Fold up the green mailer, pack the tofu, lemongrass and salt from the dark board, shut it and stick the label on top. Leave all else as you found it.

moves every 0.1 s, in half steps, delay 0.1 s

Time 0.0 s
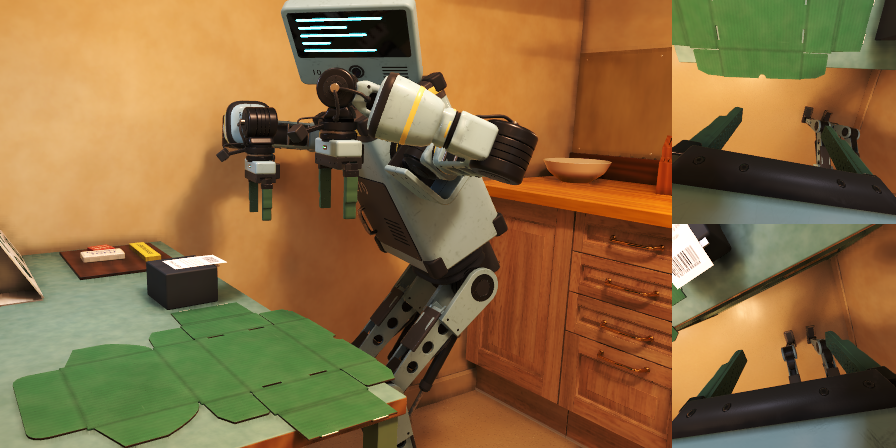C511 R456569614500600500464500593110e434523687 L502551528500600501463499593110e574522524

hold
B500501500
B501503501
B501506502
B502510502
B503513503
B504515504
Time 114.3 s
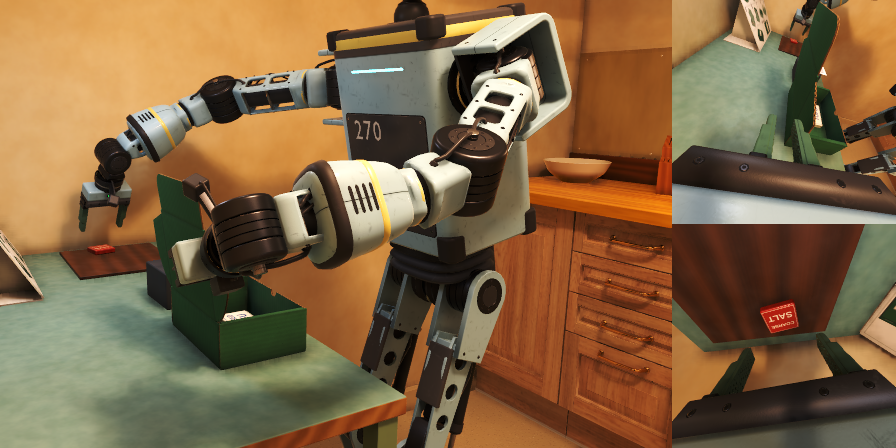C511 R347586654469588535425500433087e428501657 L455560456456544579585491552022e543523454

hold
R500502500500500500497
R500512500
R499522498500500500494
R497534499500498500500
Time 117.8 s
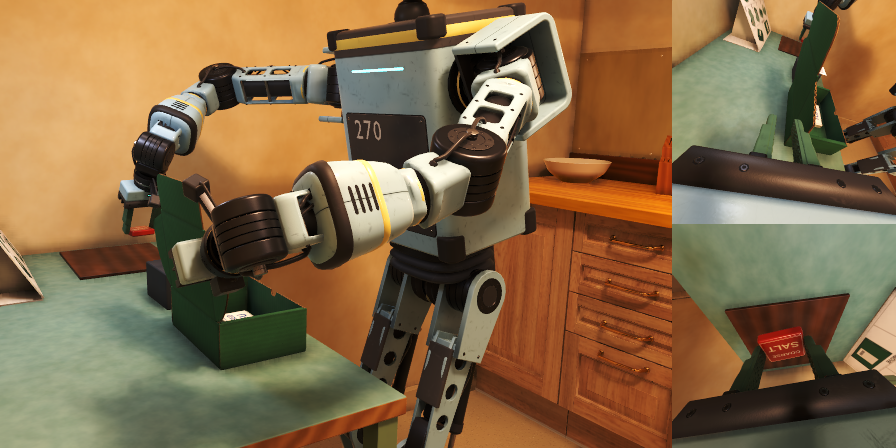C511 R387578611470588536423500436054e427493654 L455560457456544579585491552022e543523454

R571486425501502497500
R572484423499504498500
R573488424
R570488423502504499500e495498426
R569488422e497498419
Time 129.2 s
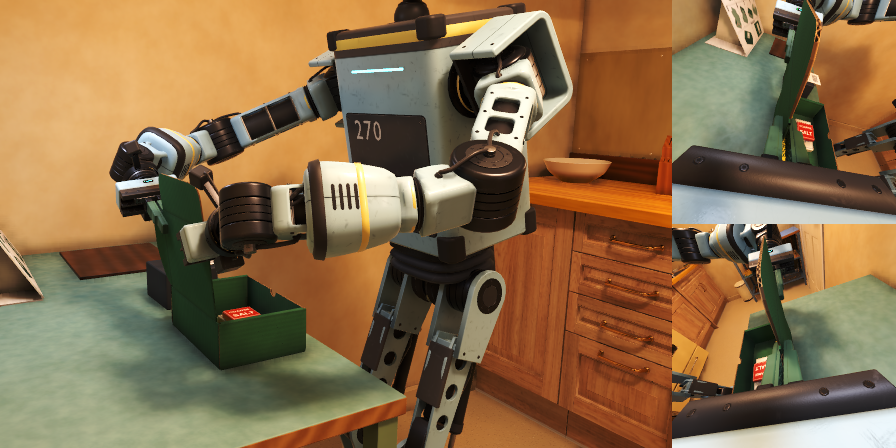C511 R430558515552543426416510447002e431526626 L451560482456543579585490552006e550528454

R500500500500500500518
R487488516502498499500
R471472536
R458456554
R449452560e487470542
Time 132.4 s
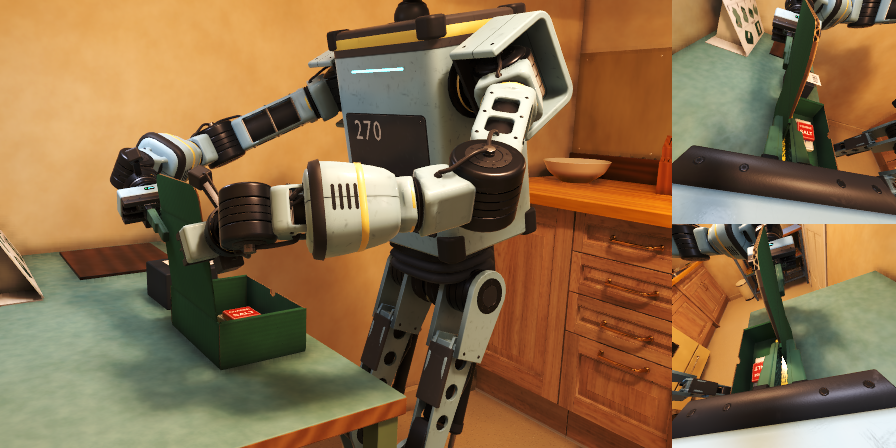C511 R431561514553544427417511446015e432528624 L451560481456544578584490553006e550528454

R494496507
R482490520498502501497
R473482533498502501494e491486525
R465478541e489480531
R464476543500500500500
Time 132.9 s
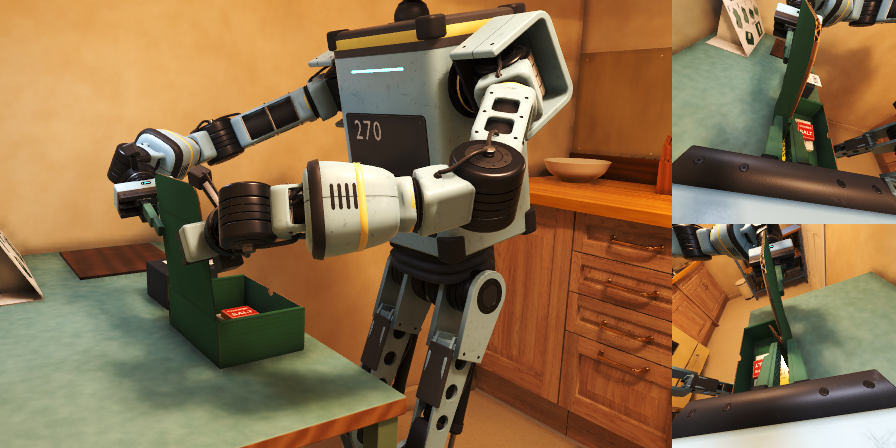C511 R427558519552544427416510446011e431526627 L450560482456543579584490553006e550528454

R472482537
R479482524500500500490
R480472510500500506500 L503498503497500503500
R481458501501500513500 L509498505493500509500
R491446493502502516500 L513498505491500515500
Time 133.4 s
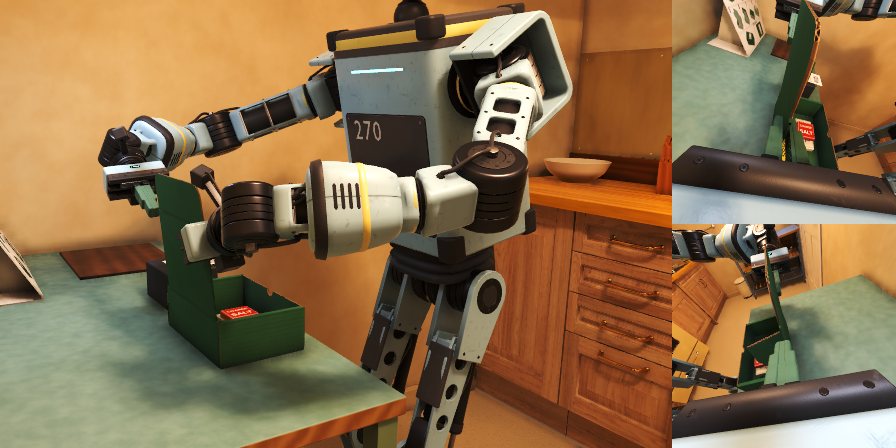C511 R420551525551546427416507446000e429522633 L451560482455544578584492554006e551528454

R503444486503502518500 L514500507490500517500
R520448481503502523500e487456505 L517500510490500517500
R537454474502502525500e489456505 L517500510488500518500
R551468466501504523500e491464495 L517502510489500520500
R561484459503504523500e493468483 L517502510489500520500
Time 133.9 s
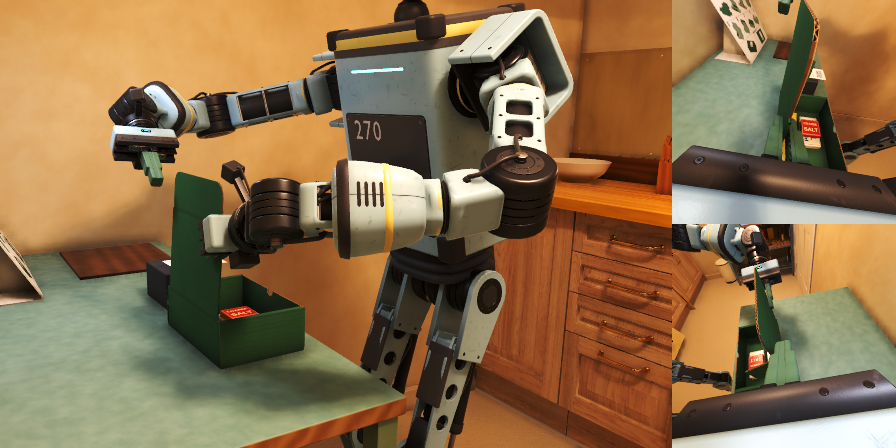C511 R425538520539556427415491448000e426512634 L455560485447544573584511554006e560530452

R569496456504502524500e493470473 L517504510489500520500
R574502454502502525500e494470466 L517504510489500520500
R576508458504502524500 L515506511489502520500
R579510461504502524500 L515506511489502520500
R577516466501504523500 L515506509491500519500
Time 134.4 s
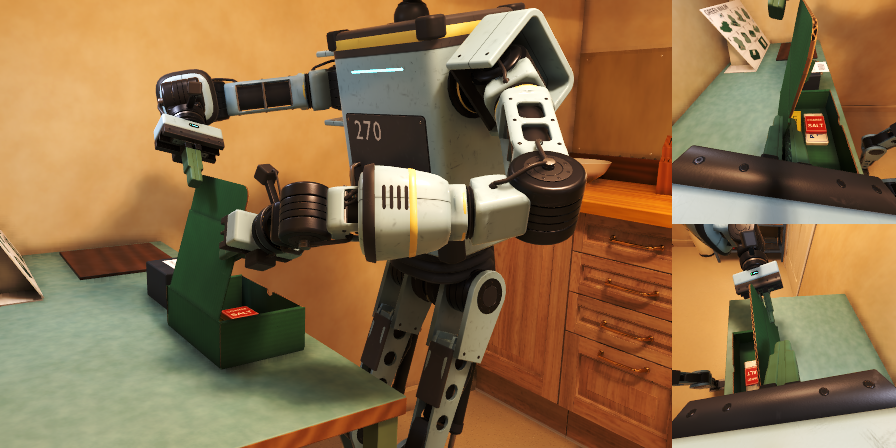C511 R445538508523565428418473449000e425503626 L459562488440542567580533551006e569531451

R575518471501504523500 L515508509491500519500
R566518481502502521500 L515506509491500519500e527504502
R556522494503502518500 L515506509492502516500
R560534519502502510500 L514508507492502516500
R567548537 L513512510489500520500
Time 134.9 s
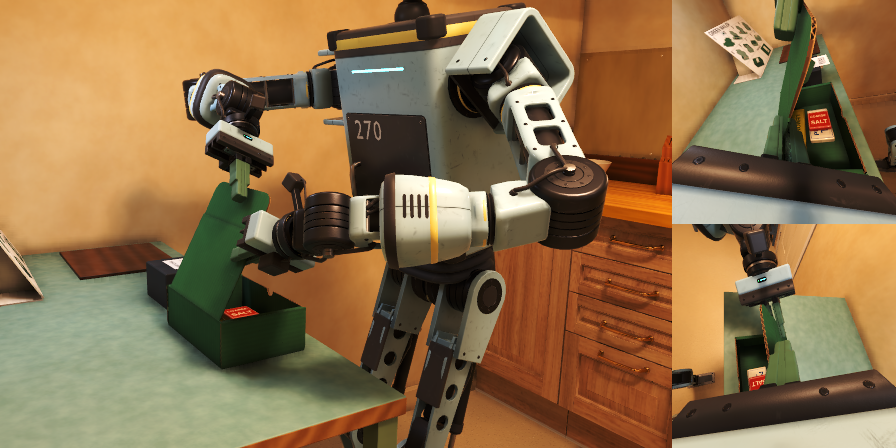C511 R463543504508570429424458451000e426501613 L463564490433539564573550546006e576533452

R562560539500500500500 L513512510488498522500
R555572533 L511510506490498522500
R540580523 L510508502491496521500
R523580514 L507508501491496519500
R513574510e512540504 L505506502492496518500
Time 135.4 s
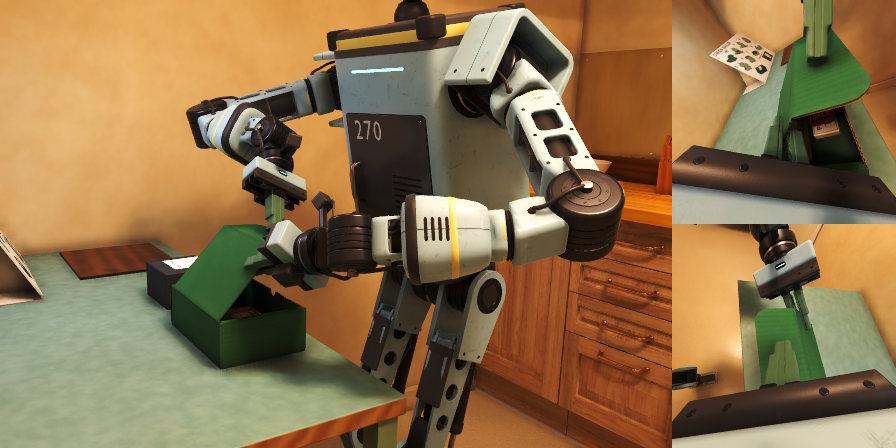C511 R476560512507569428424457452000e429515615 L468568493427533560561570537006e583538455

R507568506 L505506502492496518500
R496560500 L506506504494498518500
R490556496 L506504504496498517500
R488548496 L507506506494500518500e517520521
R491542499 L509512507493500520500e517526525
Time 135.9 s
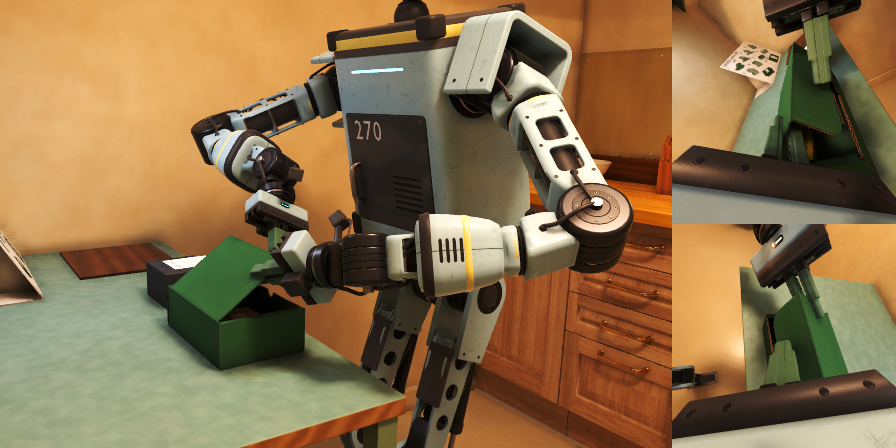C511 R477574512508569428424457451000e432524616 L470572494421527555548582529006e589543460

R496536502 L510514509491500521500e518534534
R502536504 L511518511491502519500
R502530506 L510514509492504518500
R502526506 L508514508495504515500
R499516503 L506510504498502510500
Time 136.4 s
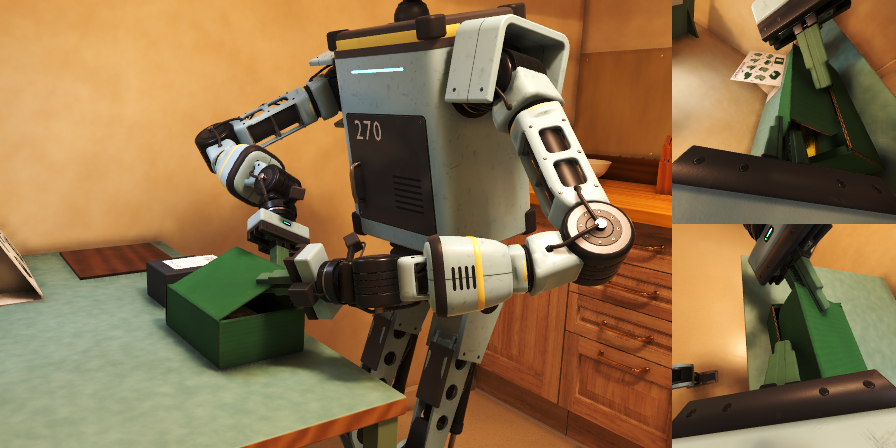C511 R478582513509569428424458450000e434529616 L472576495417519553533592519006e593550467

hold
R496504500
hold
hold
R498494505
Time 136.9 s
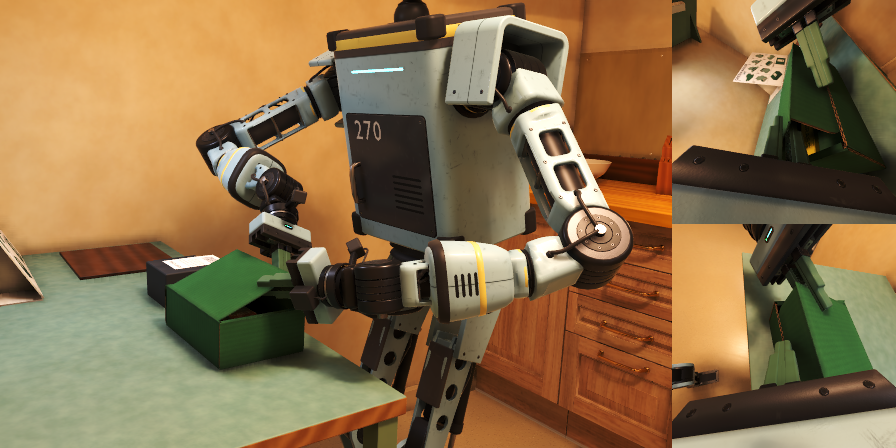C511 R478583513508569428424458450000e434530617 L472576495416517552531594518006e594552470

R498480512502502499500
R495460515506502498500
R492448512508500494500
R487444510508500494500
R479450507510502494500e478444498
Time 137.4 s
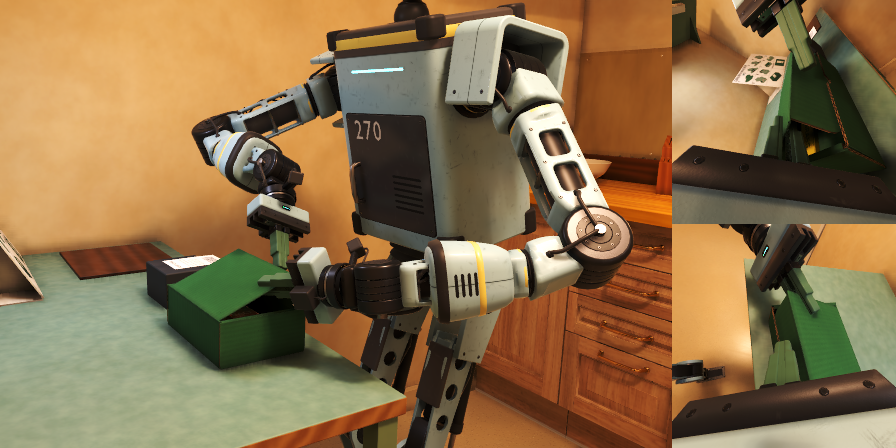C511 R477574516510572431422462450000e432525618 L472576495417517553531593518006e593552470

R464472497510502494500e483448496
R452490489509502496500 L501500502
R444502486509502496500
R449510487509502496500
R468518490506500498500
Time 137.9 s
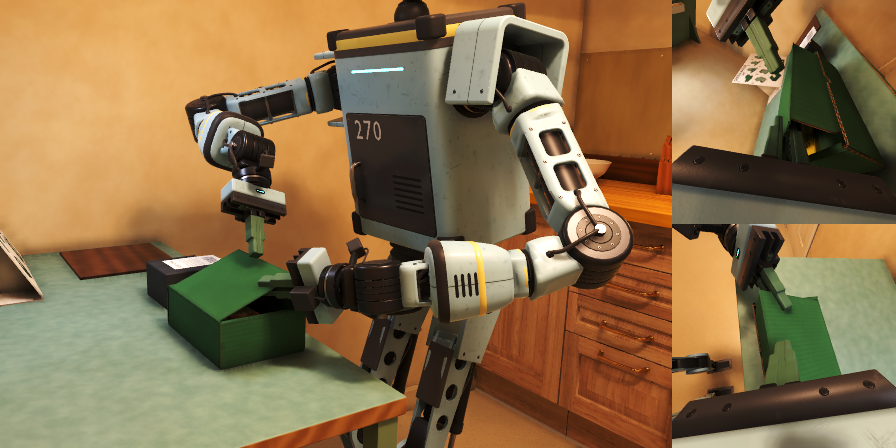C511 R465569514512578438420471448000e428513617 L472576496417517553531593518006e593552470

R488526498504500498500
R499526503
R503518503 L500500500503500501510
R503514501 L499496498503500503505
L498498494503500503516
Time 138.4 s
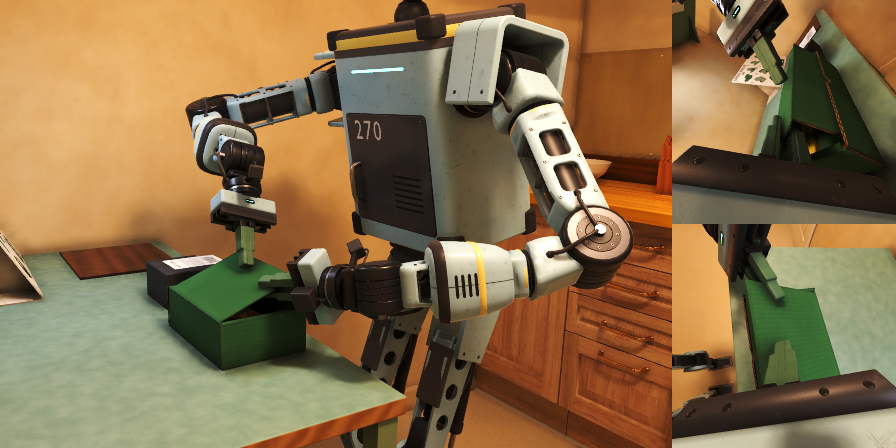C511 R463574514512579440419473448000e428514616 L472577496417517553531593518016e594552470

R501506502 L497496493
L498498490
L504500488e504508509
L511498485e512508512
L525498477e522504512
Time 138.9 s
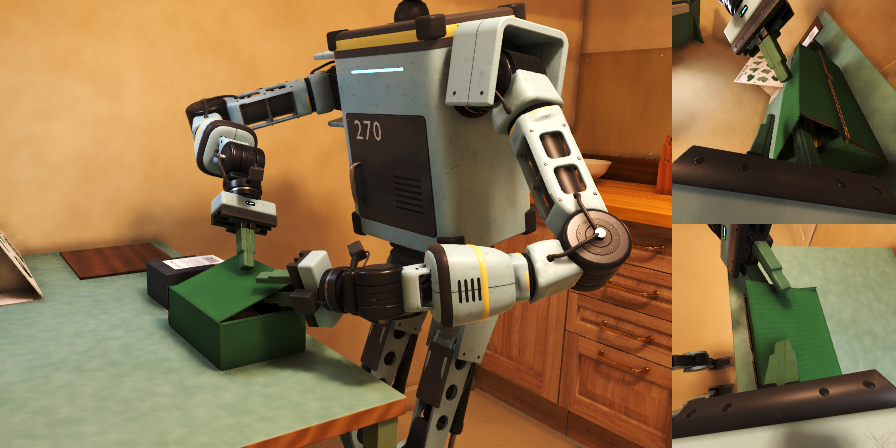C511 R463575514512579440419473448000e428514616 L473577493417516553530593519027e594554472

L534494467
L540496462e535492505
R501508502502500499500 L539494464500498496500e533490506
R503518503504500494500 L530492473503494486500
R506526504508500488500 L518486480505492476496
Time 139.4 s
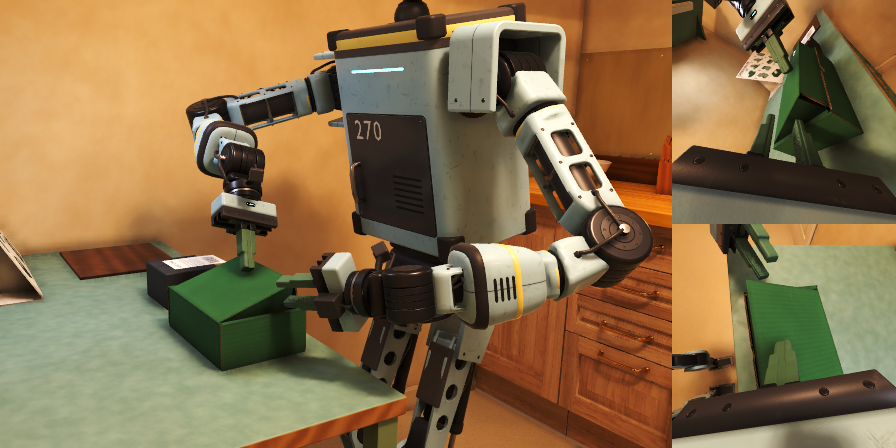C511 R463576514513579440419474448000e428514616 L482575485417518552533592520026e601553474

R506534504508500488500 L511486485507490469500
R506532504505500491500 L509482485505488465500
R503528503504500494500 L509482485505488465500
R503522501 L509482485505488465496
R503518501502500499500 L508482488507488465500
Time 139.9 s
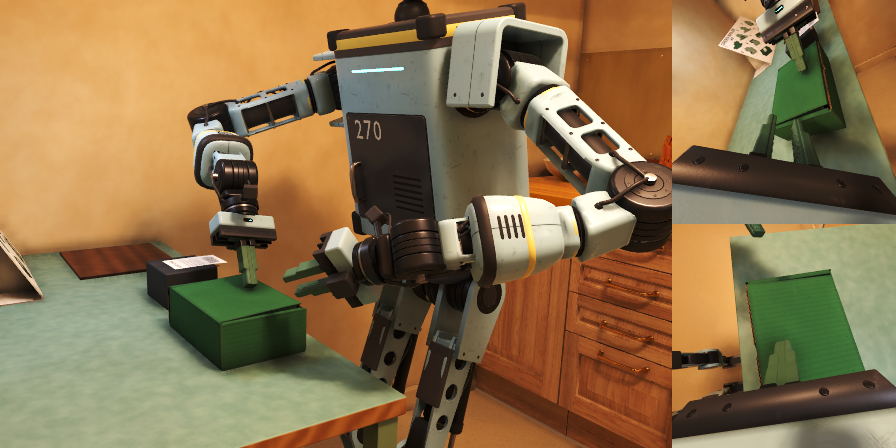C511 R464584515520581444417484446000e429517615 L485571480420540545556578530018e605535460

R501514502503500497500 L508482488507490465497
R500512500 L509482485507488465500
R500510500 L508484484505488465500
R500512500502500499500 L507486486505488465500
L504490488507488465496
